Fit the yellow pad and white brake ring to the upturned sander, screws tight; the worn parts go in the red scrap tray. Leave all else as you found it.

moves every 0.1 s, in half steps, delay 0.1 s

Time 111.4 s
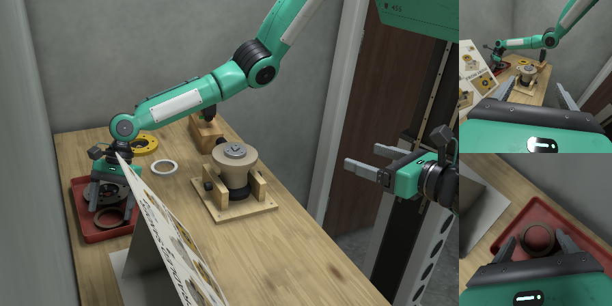C532 R435670449486587453404500528087e524594514 L570606422438517576577500563085e696595398

R526456566500536500500
R531466583500550500500
R536478595499558499500
R535482596499562499500
R532486599500562500500e601528491
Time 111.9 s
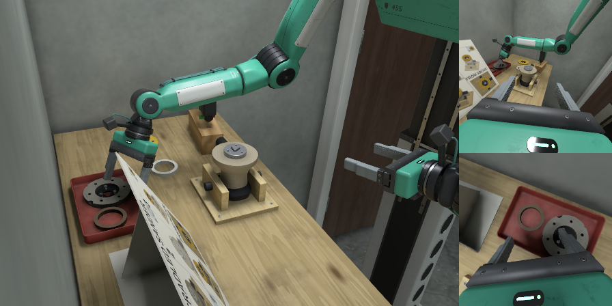C532 R442661469470588462422500563097e545601528 L570606422438517576577500563085e696595398

R530490600503560500500e607530444
R535496602501562499500e602526410
R536498603501562499500e589516393
R536504606501562499500e569504381
R536510603503558500500e547494377
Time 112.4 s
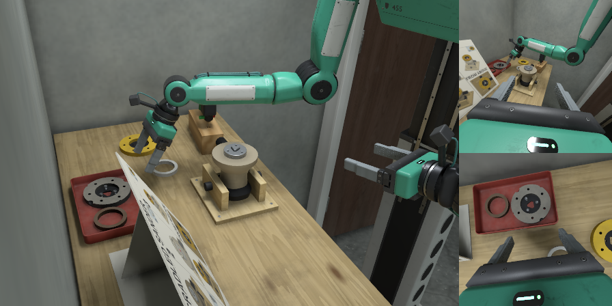C532 R450659493457588481461501592097e566606513 L570606422438517576577500563085e696595398

R534524586501546499500e525490395
R526534563501532499500e509492434
R514544536501518499500
R507544516
R503528506
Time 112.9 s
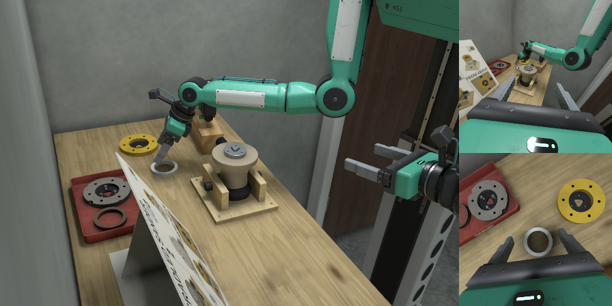C532 R457667512454589498495500600097e572605493 L570606422438517576577500563085e696595398

R501510501
hold
hold
R509516497
R516532496500500503500
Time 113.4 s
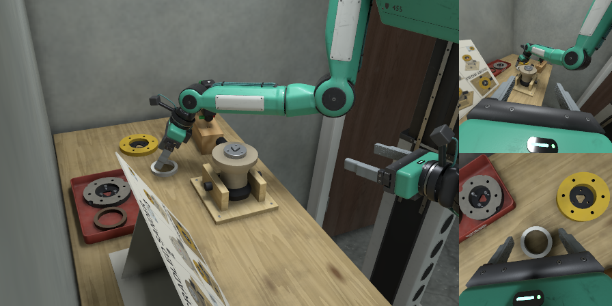C532 R457670512454589498496500600097e572605493 L570606422438517576577500563085e696595398

R516538496
R508530500
R503518500
hold
hold
